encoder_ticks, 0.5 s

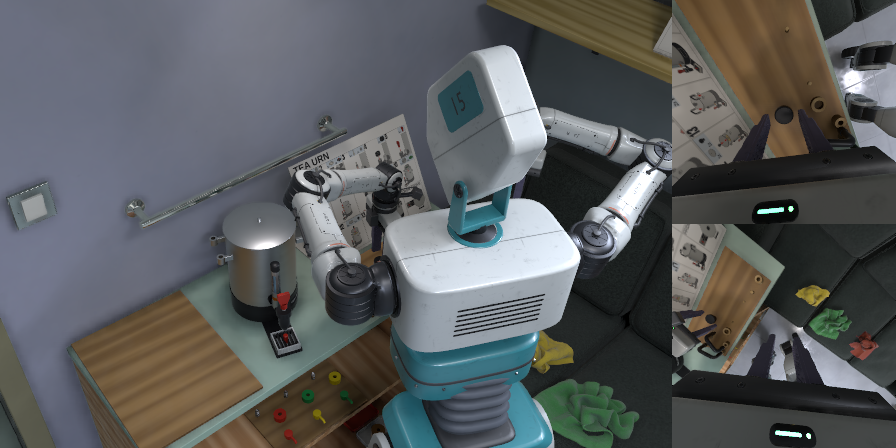R joints 103 58 -82 120 -74 103 -78, 370 -241 288, 0 0 -100, -61 -79 0, 32. L joints 91 5 -114 69 -80 68 159, 509 13 58, 0 0 -100, -99 -12 0, 53. Torso joints 365. Base. Camera -824 520 1384, 73 -21 -65, -26 -97 1
3222,2710,1118,3411,1207,3221,1155,32,3080,2105,752,2832,1136,2824,3857,53,365,0,0,2048

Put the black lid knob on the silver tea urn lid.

3222,2710,1118,3411,1207,3221,1155,32,3048,2095,738,2811,1117,2797,3854,53,365,0,0,2048
